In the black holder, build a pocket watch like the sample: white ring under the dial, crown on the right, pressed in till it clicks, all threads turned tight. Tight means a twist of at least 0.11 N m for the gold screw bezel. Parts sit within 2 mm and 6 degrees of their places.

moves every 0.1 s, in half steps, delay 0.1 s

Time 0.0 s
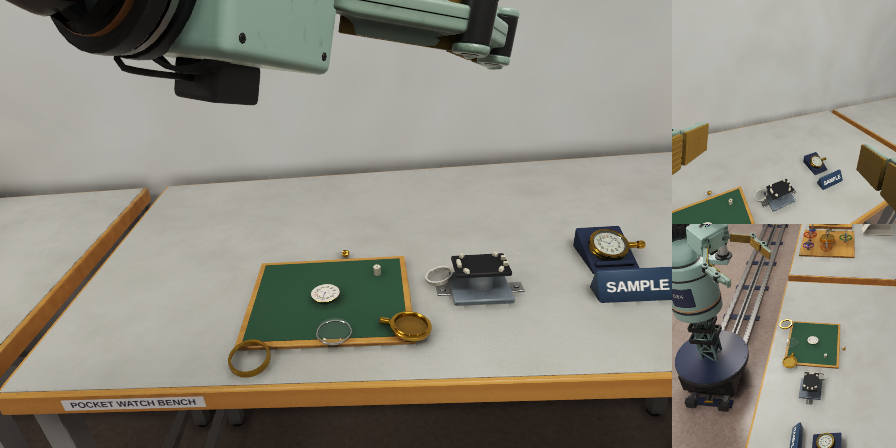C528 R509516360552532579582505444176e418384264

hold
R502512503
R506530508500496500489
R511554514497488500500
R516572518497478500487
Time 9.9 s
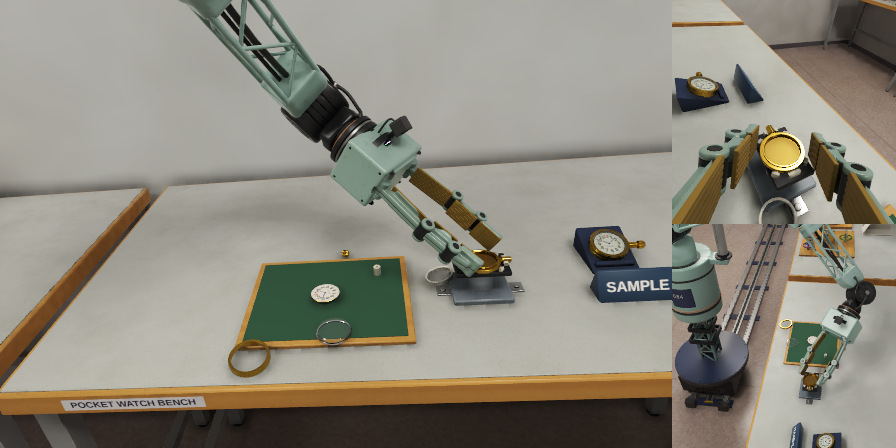C528 R543601412568556452442500418068e445477372

hold
R496494501500498500500
R488482504499494498500
R476478508496486498497
R463488514494476495500
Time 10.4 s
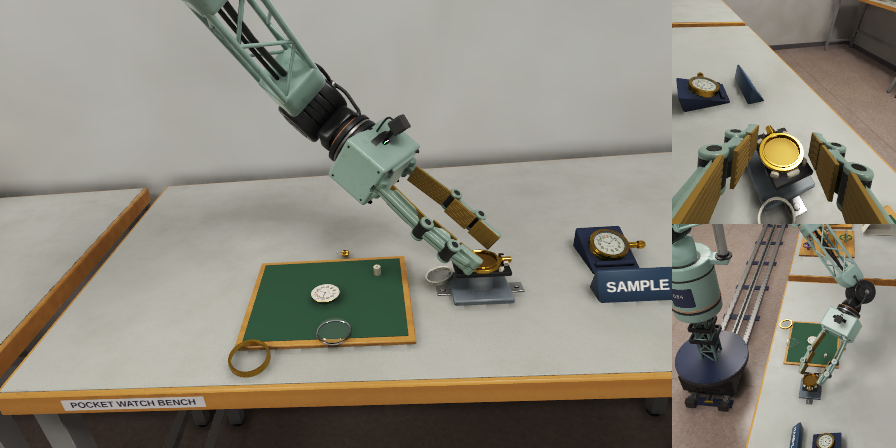C528 R541599412569555454445500417068e442473372

R457500516492470493494
R452504517493466491500
R454508516491464492497
R454512516492464493500
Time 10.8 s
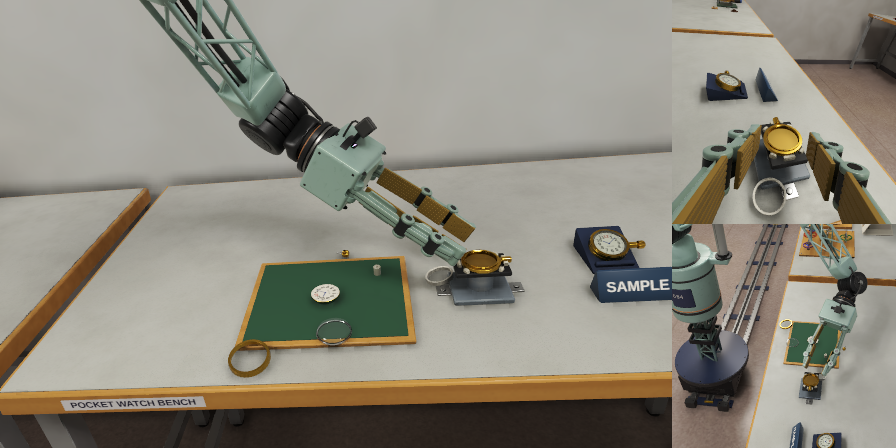C528 R532599416581549468465497406060e433466372

R458514517492466493500
R461516515494470495500
R470520513495476496500
R483520508496484498500
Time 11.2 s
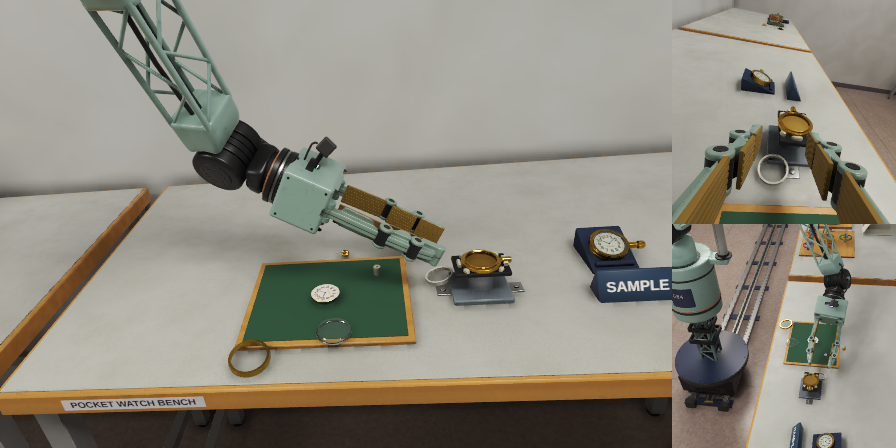C528 R523602419589543487488493401059e427464373

R494518505497492500497
R498512501
hold
R500500500500500500500
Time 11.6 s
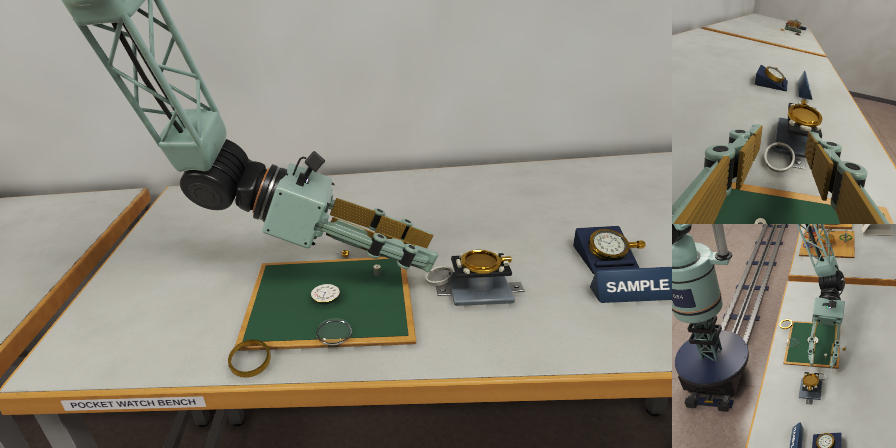C528 R522605420590542491494492401056e426465374

R500500500
hold
hold
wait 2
R509512498
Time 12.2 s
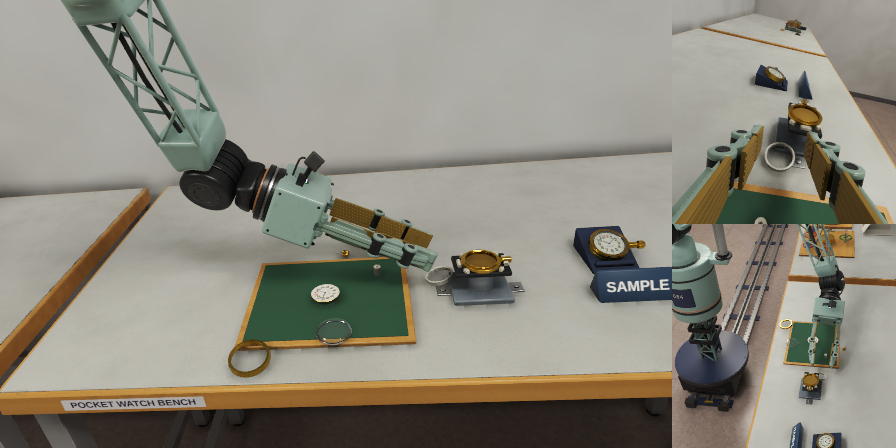C528 R522605420590542491494492401056e426465374

R516524498
R522532498
R519528498
R513522497501498502500
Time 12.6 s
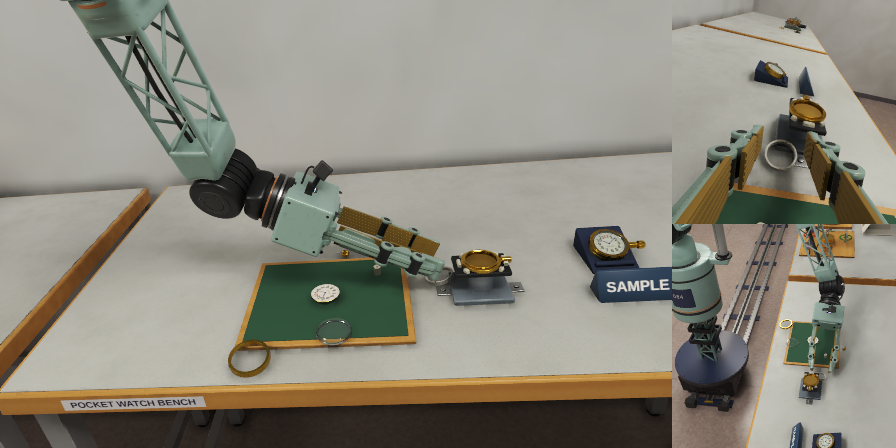C528 R526610419590542490493492401056e430470376

R509516498
R504506499
hold
hold
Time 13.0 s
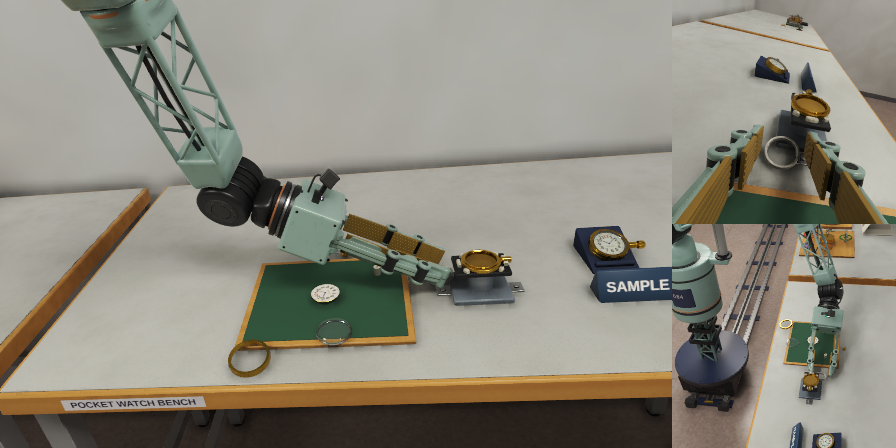C528 R527612419590543491494492400056e431471376

R500498500500500500486
hold
hold
hold
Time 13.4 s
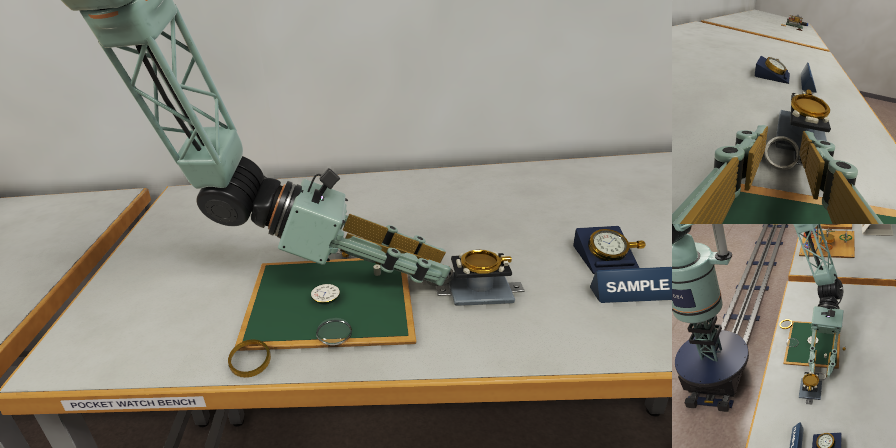C528 R527612419590543491494492400045e431471376

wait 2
R494490502
R490480503
R482470503
R484466502500498503500
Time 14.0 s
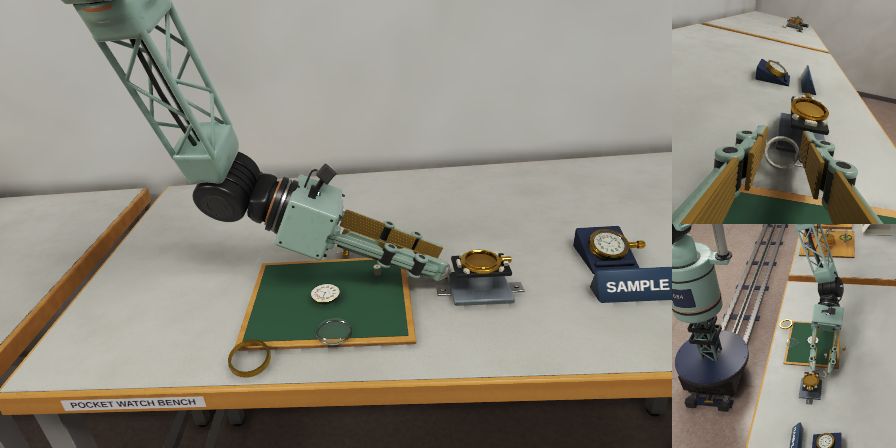C528 R525609420590543492495492400045e429468375

R487458500502496506500
R495450496503492510500
R508450491501488514500
R523452487501484517500
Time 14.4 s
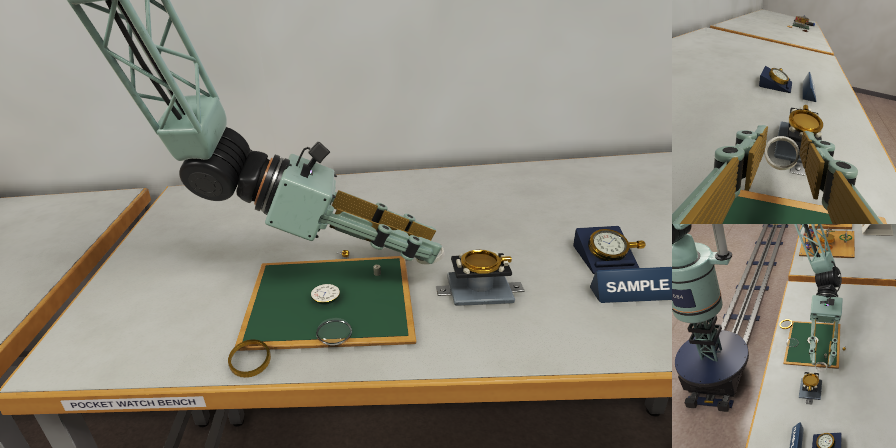C528 R524599419588548498501493400045e428456368

R535460483503484520500
R544470479503484520500
R549480475505482519500
R555490473503482518500
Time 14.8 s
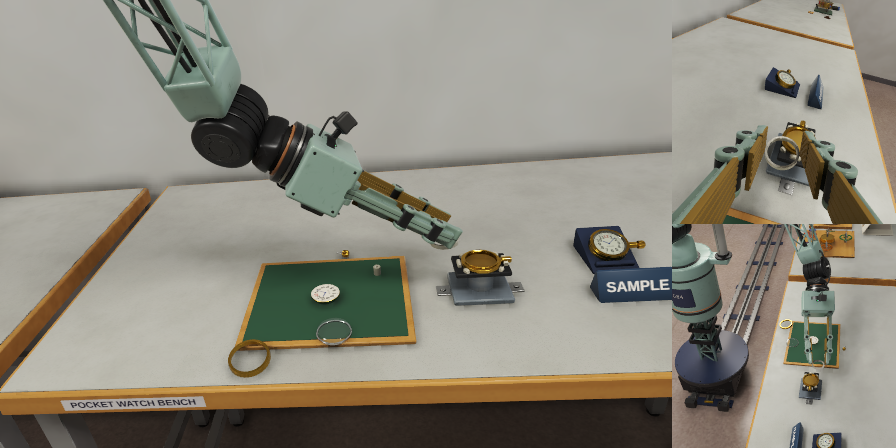C528 R532593415581558508513496401045e436442354

R555502473504486515500
R552516475501490512500
R537524482
R518524491501498502500
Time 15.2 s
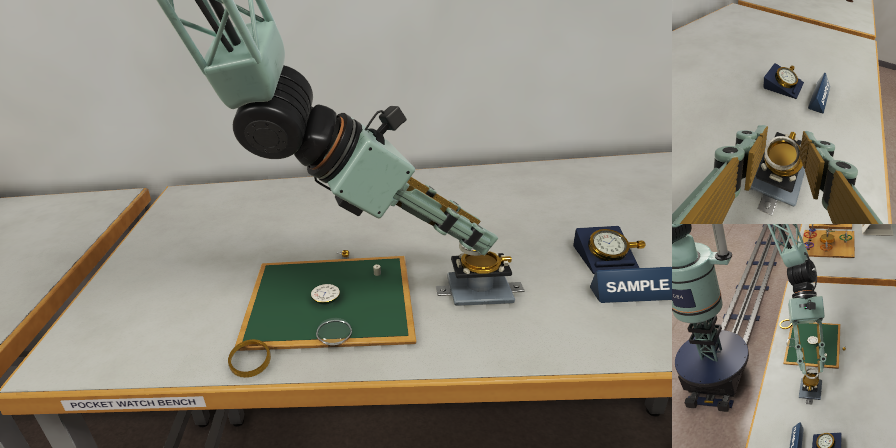C528 R542595410575565515521499402045e446439346

R506516498
R502508499
R500502500
hold
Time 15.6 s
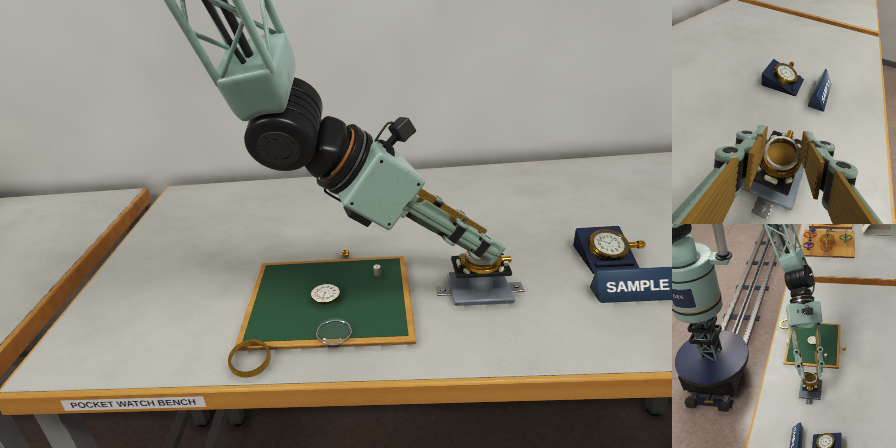C528 R543597410575564515521499402045e447441347

hold
R500500500498500501500
R500502503498498501500
R500506503
R500510500
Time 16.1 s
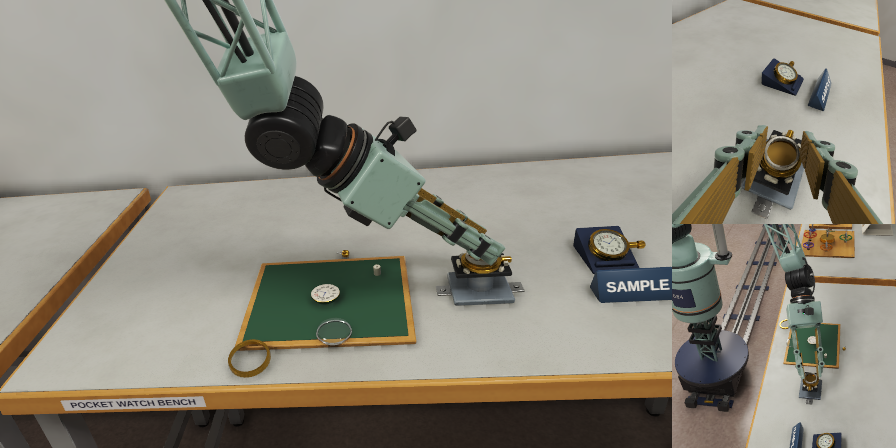C528 R543597410574565515522498402045e447441347

hold
R500504500
R500502500
hold
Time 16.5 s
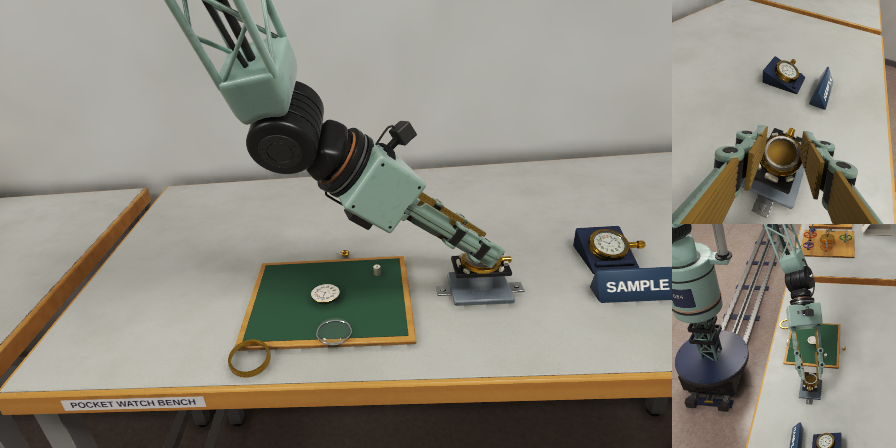C528 R543599410574565516522499402045e448442347

hold
R500500500500500500510
hold
hold
hold
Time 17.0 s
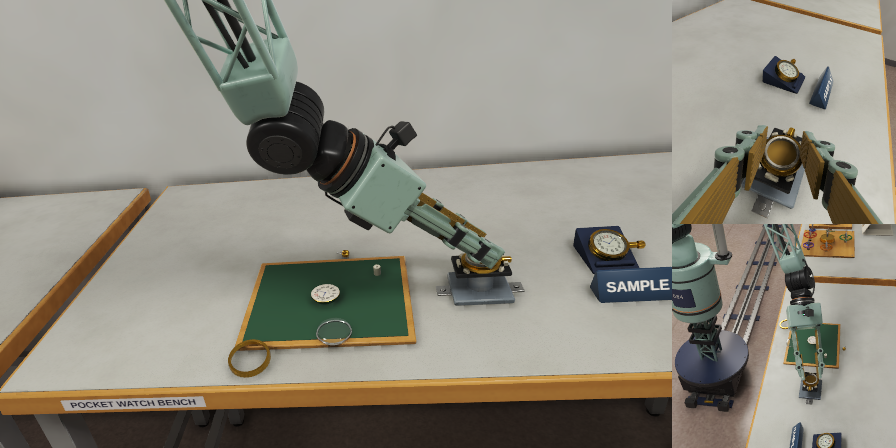C528 R543599410574565516522499402052e448442347

R499498498
R493488498501504502500
R486478495502512506500
R478478494508524514500
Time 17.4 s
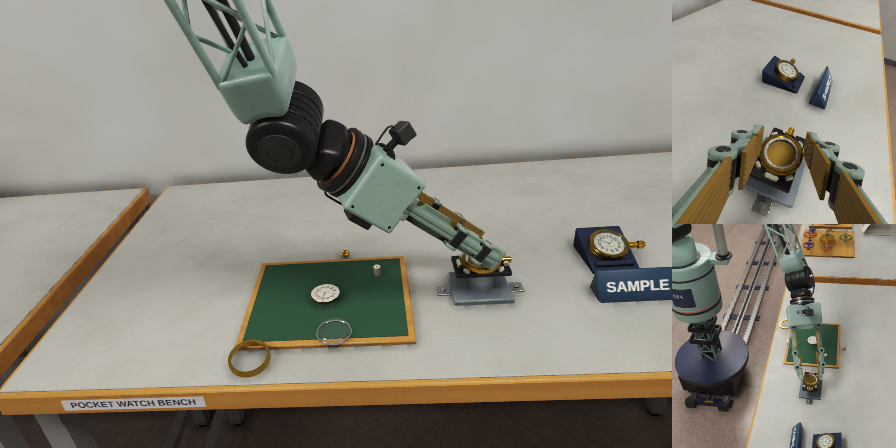C528 R542597410574565515520499402055e446440346

R472486494512534521500
R472494494514540525500
R475496497517542525500
R478498497517546525500
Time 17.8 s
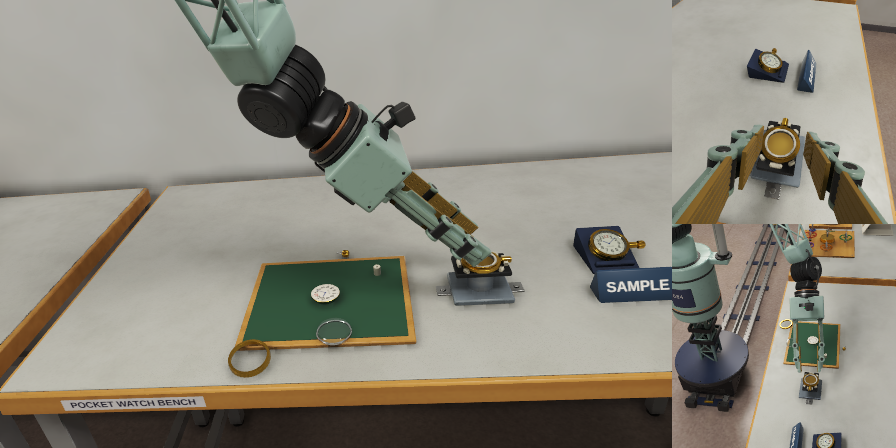C528 R537594408567574504495510401055e443436345

R476500496520548525500
R476502496521552527500
R474500492525558529500
R471502495528564529500
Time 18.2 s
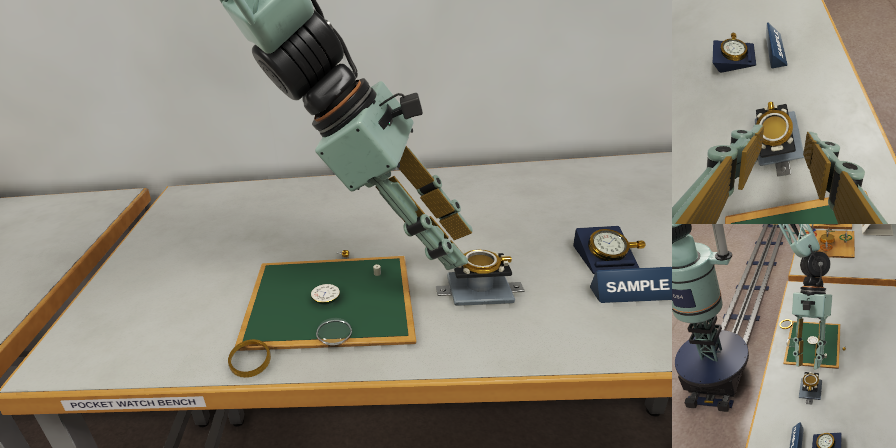C528 R532594407552585495458520411055e445436344

R468502492530572530500
R468502492530576530500
R467502493531580527500
R467502493530582525500
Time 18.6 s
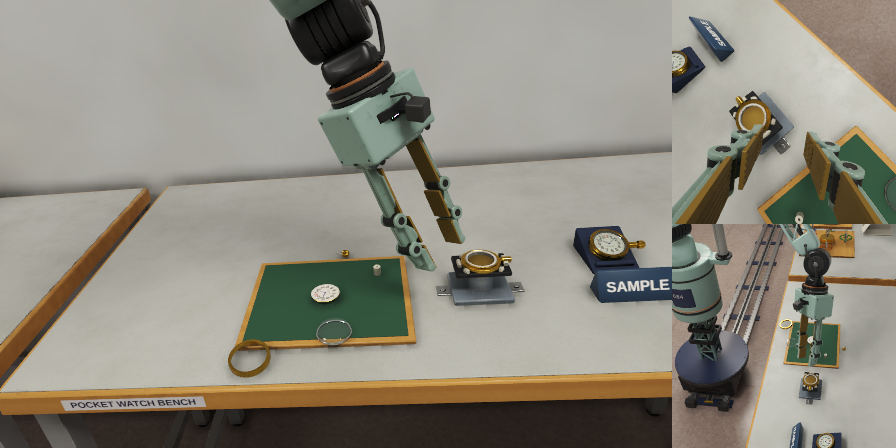C528 R525594406532595493417524450055e449435340

R467504493526584523500
R468504492523584523500
R468504492520584520500
R468504492518586519500
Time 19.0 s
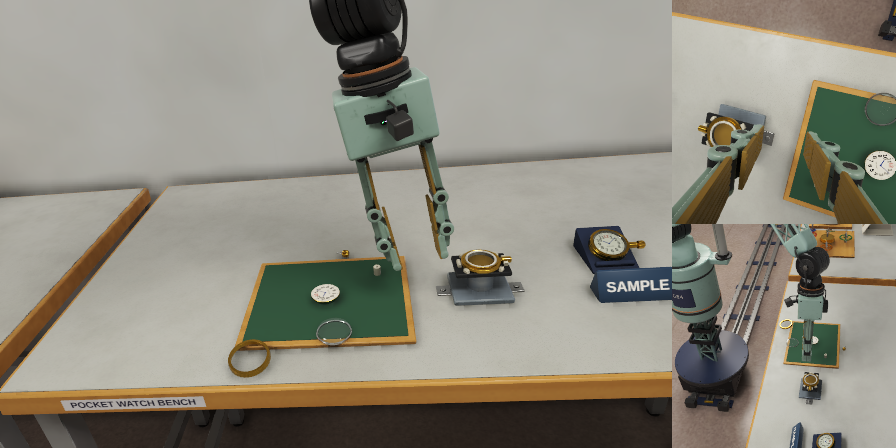C528 R518595405515599497402515510055e452433336

R467506493513586520500
R467506493510586523500
R468504492508584527500
R468504492505584529500
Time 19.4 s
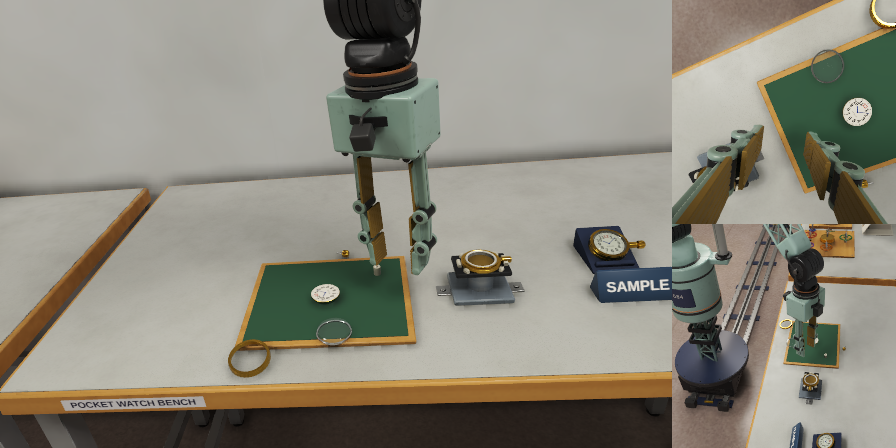C528 R511596404501600502426500567055e455433333

R468506492503584533500
R467508493503582536500
R468508492503580540500
R468508495506580544500
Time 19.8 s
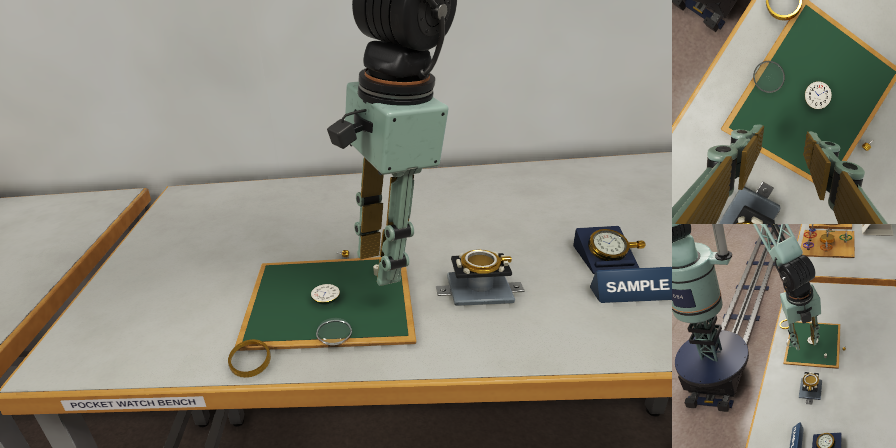C528 R504597403482598510478487597055e462435329

R469508493508578547500
R469508493510576548500
R471508495514572550500
R471508495518568549500
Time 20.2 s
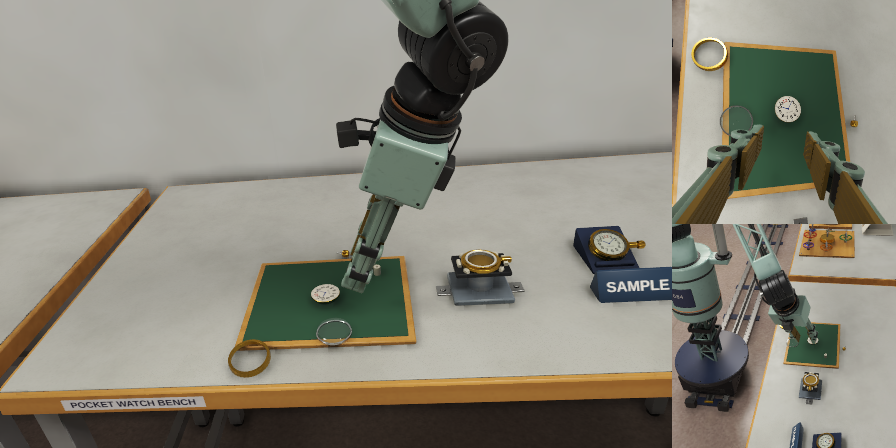C528 R497598402464588530537484592055e471436322

R474508495521562547500
R476508496523556543500
R476508498523552540500
R475512497524550537500
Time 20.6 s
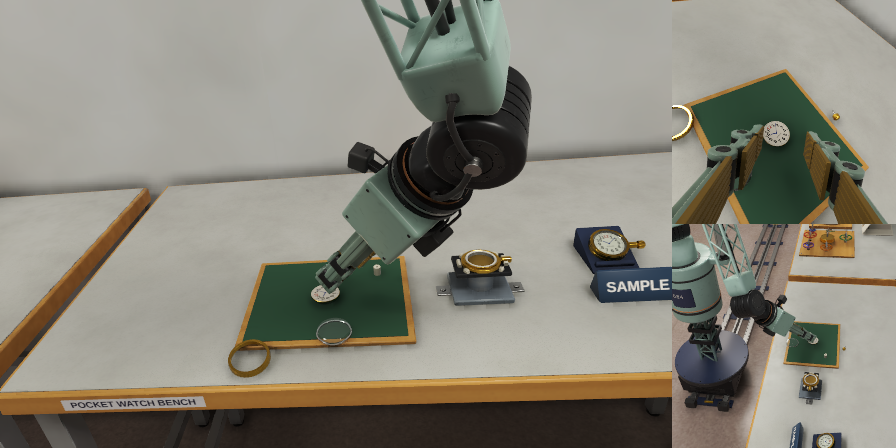C528 R492599402459570559576490564055e479439315

R474514500523542533500
R478518502517528522500
R485516504511516511500
R491510502505506506500
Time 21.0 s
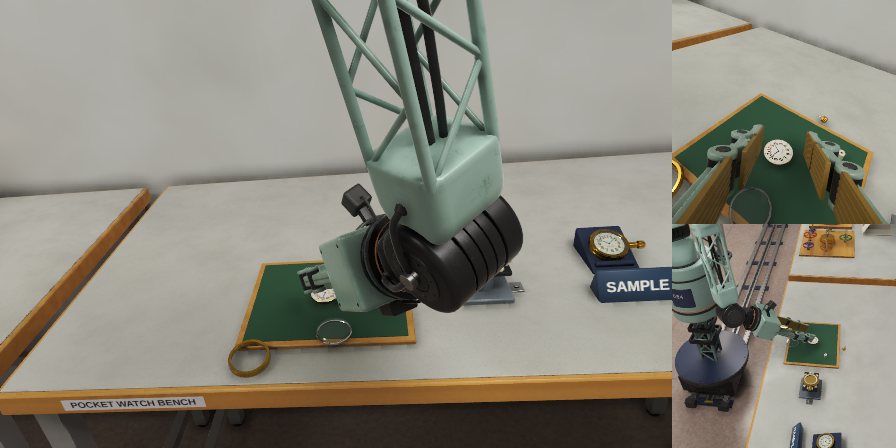C528 R488602403466554577591499541055e485446315

R497504500
hold
hold
hold
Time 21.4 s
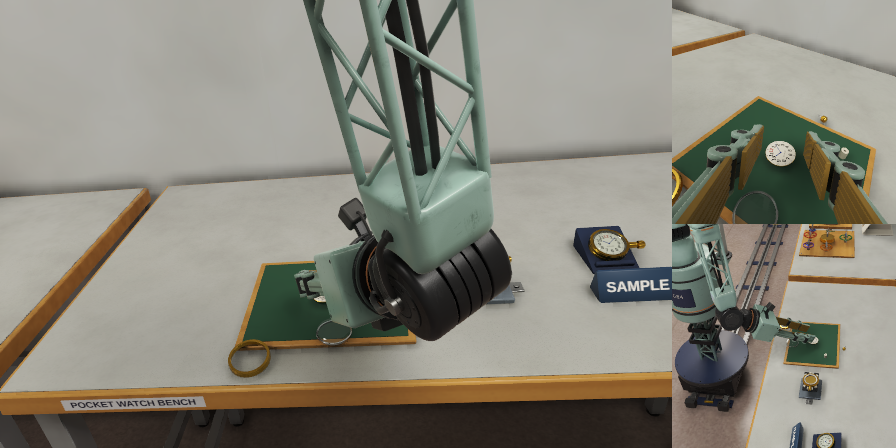C528 R487603403466552579592500539055e486447316

R495512506
R493526513
R492534519
R493530518
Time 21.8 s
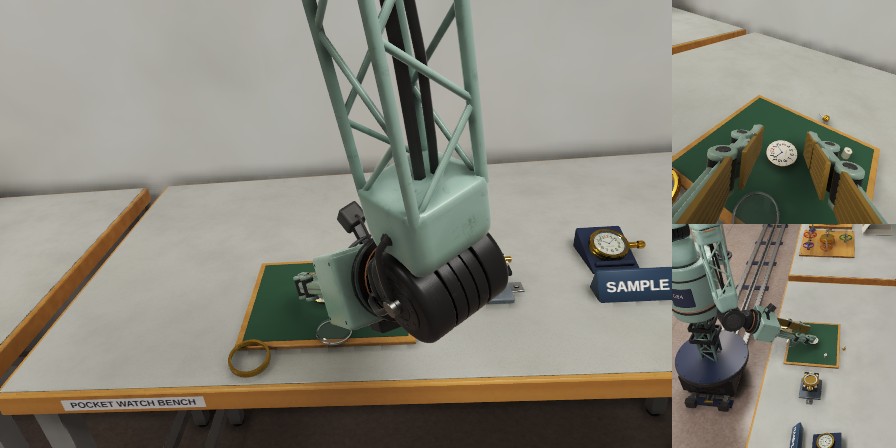C528 R486607405466552578592500540055e487451319

R493520513
R495516509
hold
hold
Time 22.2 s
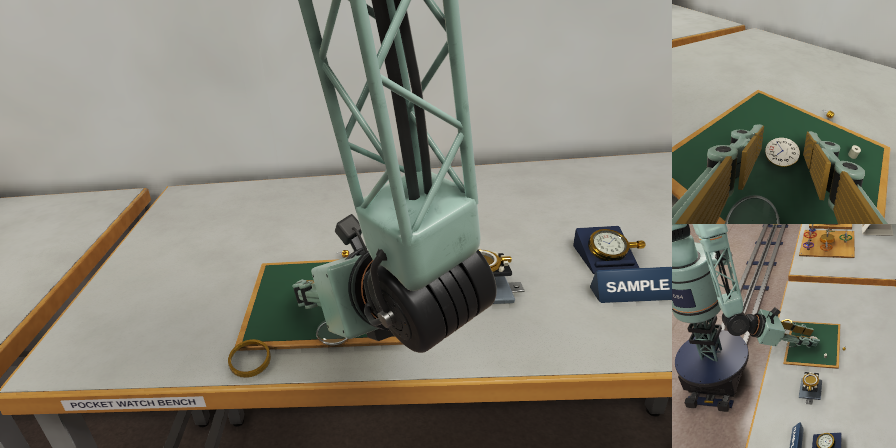C528 R485611407466552578592500540055e488454321

hold
R500500500500500500487
R500500500
hold
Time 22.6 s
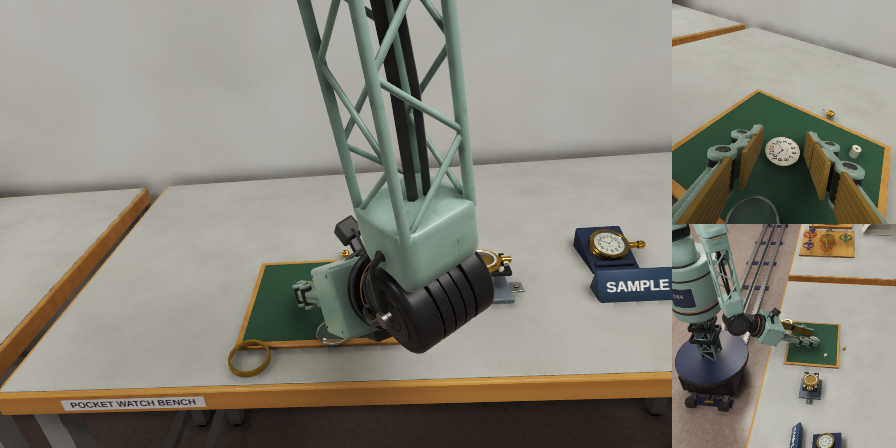C528 R485611407466552578592500540055e488454321

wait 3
R500500500500500500497
hold
hold
R503482500499498498500
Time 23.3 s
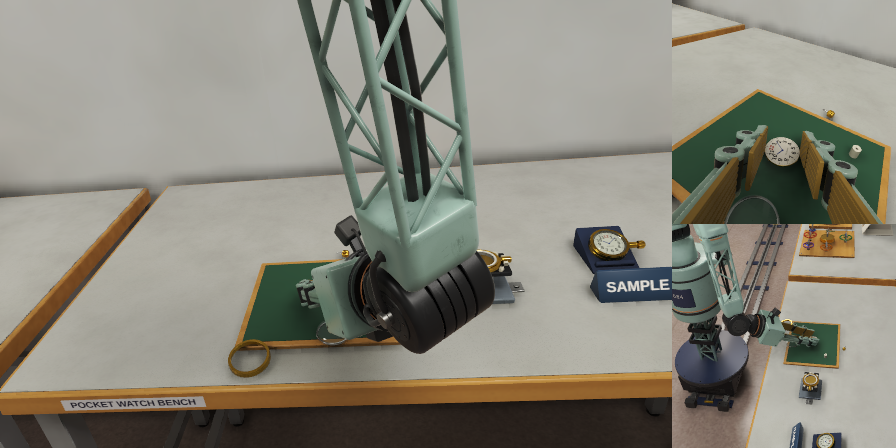C528 R485611407466552578592500540045e488453321

R506466501496492495500
R511458501490478487500
R521468501483462478500
R526476500480452470500
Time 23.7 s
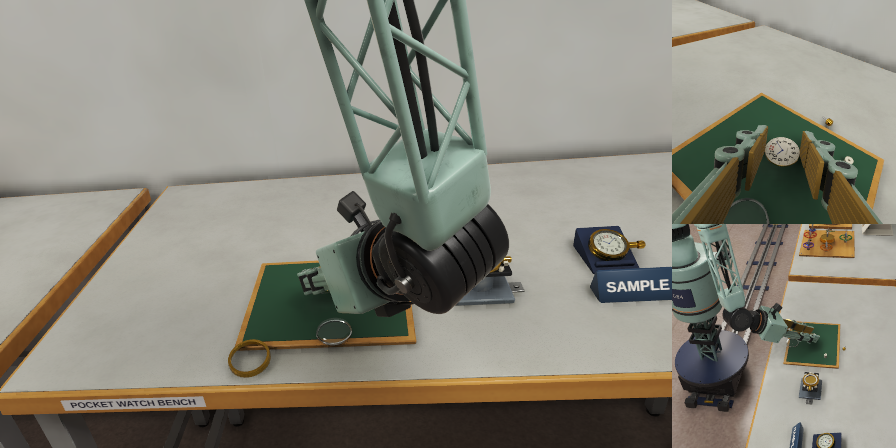C528 R487604407460559570585496553045e483446319

R526482500479448466500
R524488502479446463500
R525490503482442461500
R528490501484438459500
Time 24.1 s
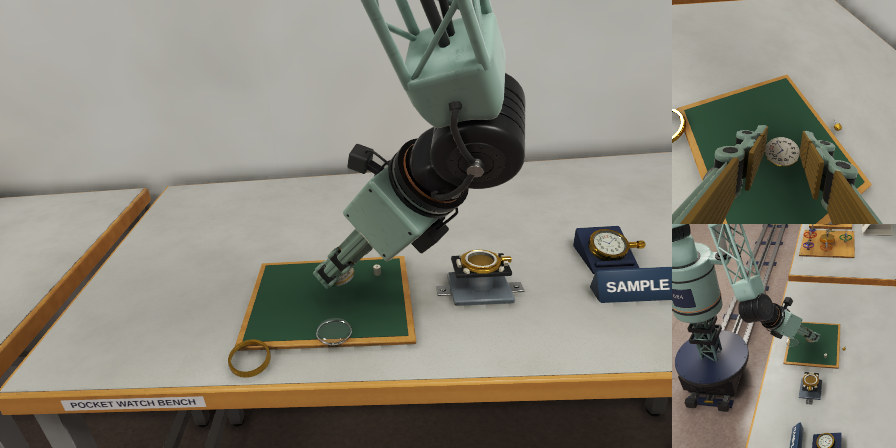C528 R492601407455578543556487582045e476442323

R530490502486432455500
R530488502489428453500
R532490503493424455500
R534490501496420455500
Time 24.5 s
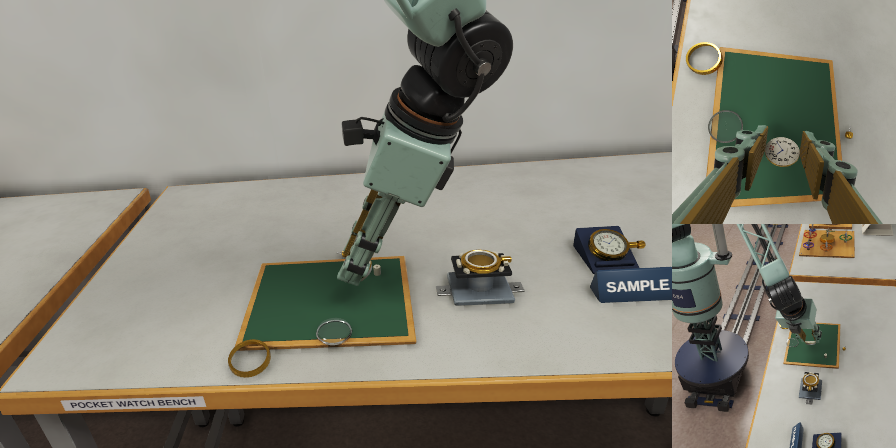C528 R499598407466593516504484599045e467441331

R535492503498418458500
R532490503499418463500
R535492503497416467500
R534494501497414470500
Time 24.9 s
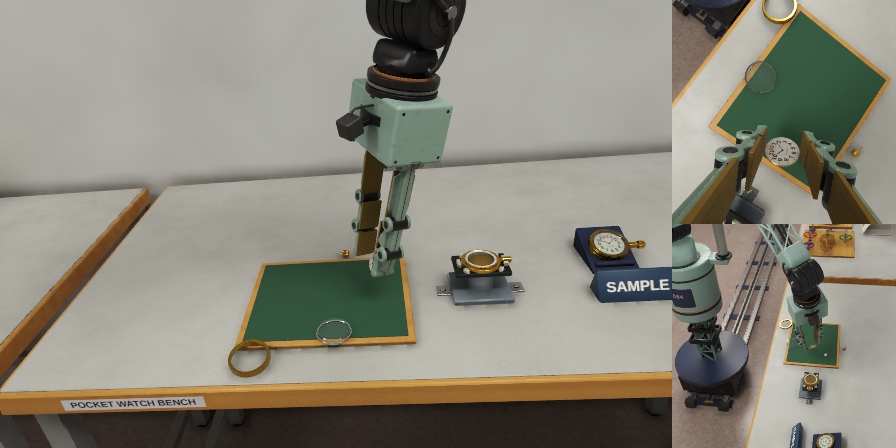C528 R506596408486599501445491583045e459439336

R534494501496414475500
R534494501493414478500
R535494503490414480500
R535494503485414481500
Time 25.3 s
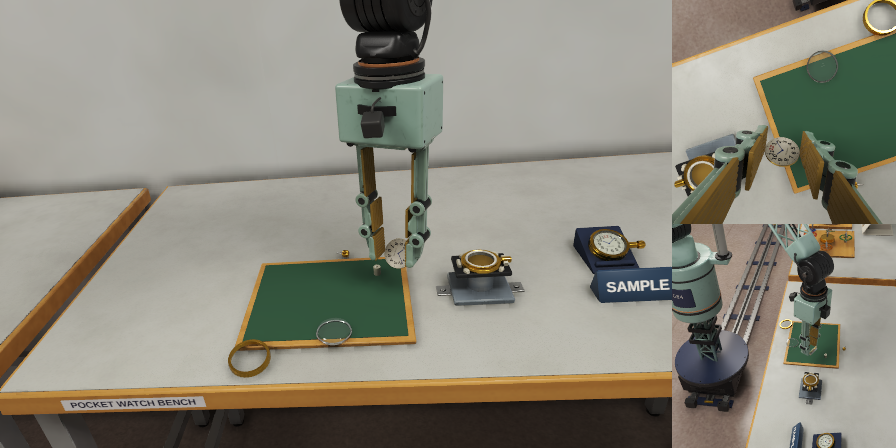C528 R514595408503600494407505535045e455438339

R537496502481414482500
R535498503478414482500
R535498503474416480500
R537498502469418476500
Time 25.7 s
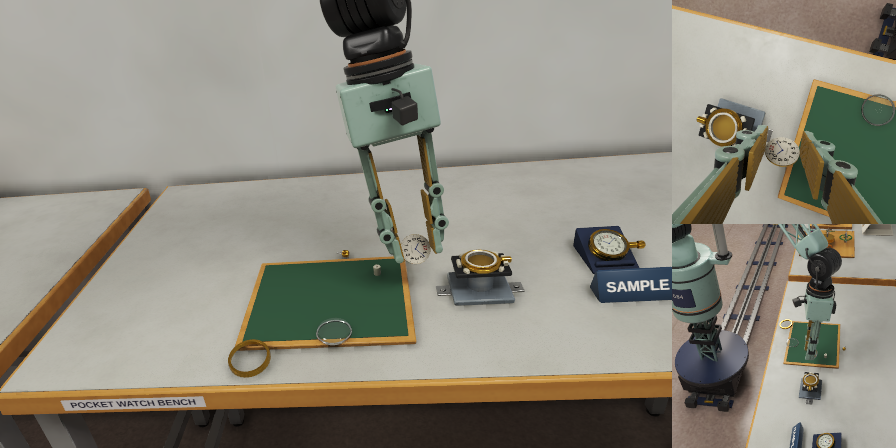C528 R521594408520597486405516474045e451439343

R535498503466420473500
R534498501467424470500
R532496503467430467500
R530500502467436467500
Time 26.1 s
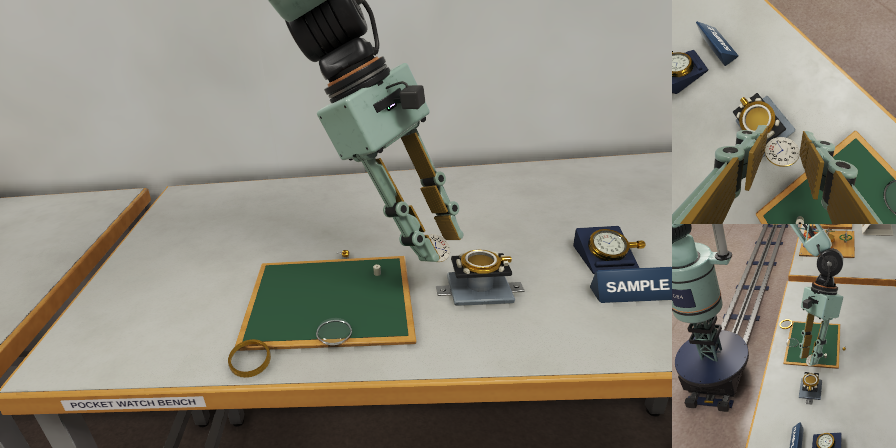C528 R529593409546587483436519425045e444440348

R527502502470442468500
R526500500474448467500
R522502503478452469500
R521502504480454468500
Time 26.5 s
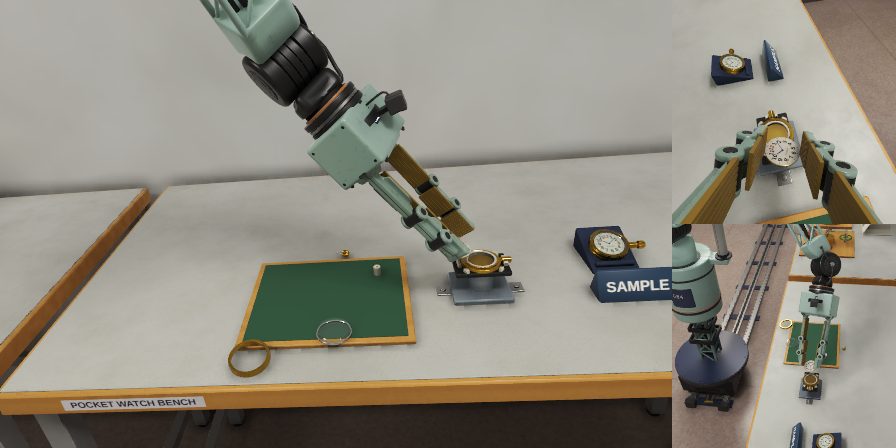C528 R535593409569572490473512404045e440441351

R524504502480458468500
R527508502483460468500
R525514503486466473500
R518520501491478482500
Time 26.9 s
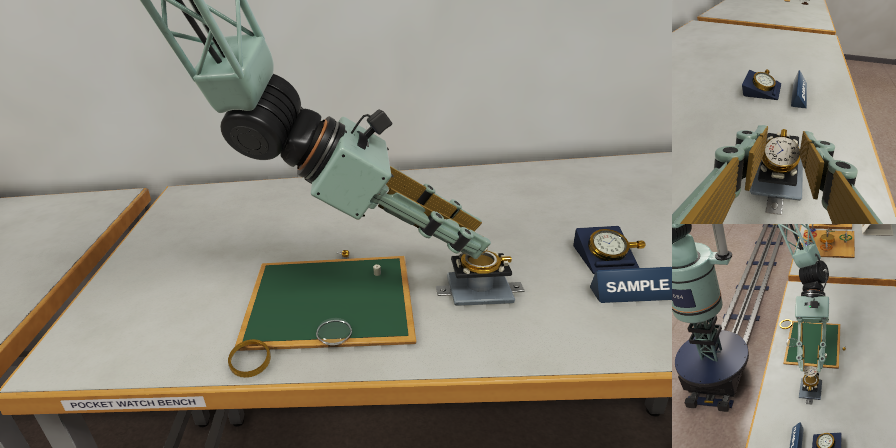C528 R540594410583556504503502400045e441445354

R513520500495488491500
R507514499
R503508498500498497500
hold
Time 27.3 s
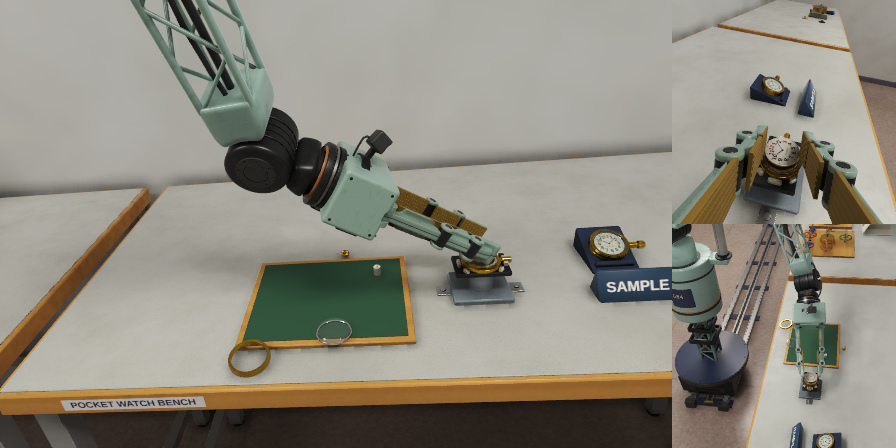C528 R542597410585552508509500400045e443448356

hold
hold
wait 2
R500502500500502503500
R500504500
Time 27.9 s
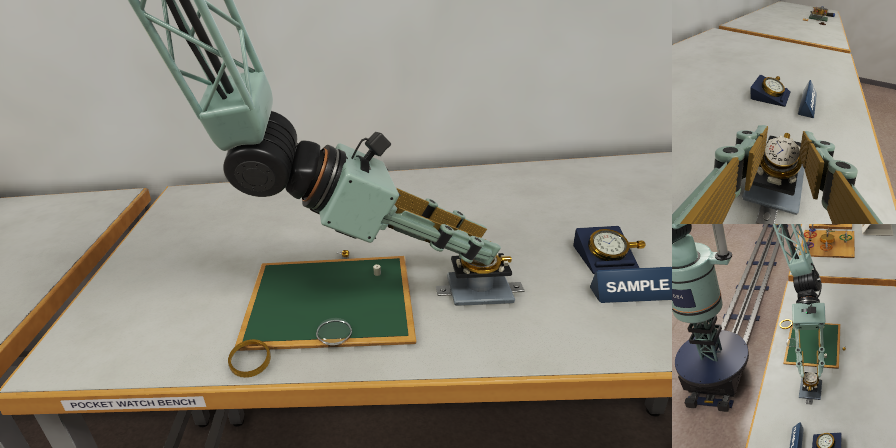C528 R542597410585552508509500400045e443449356

R500508500
R500508500
R500506500
R500502500
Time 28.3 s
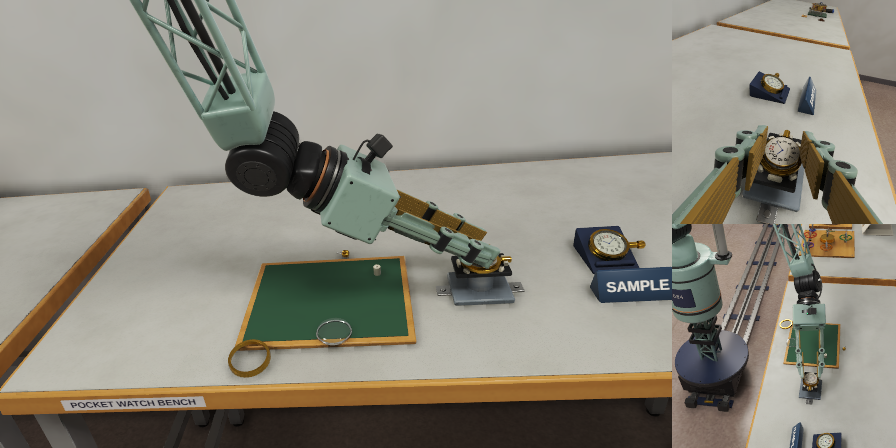C528 R542599410585553507508500400045e444450356

hold
hold
R500500500
hold
hold
R500500500500500500510
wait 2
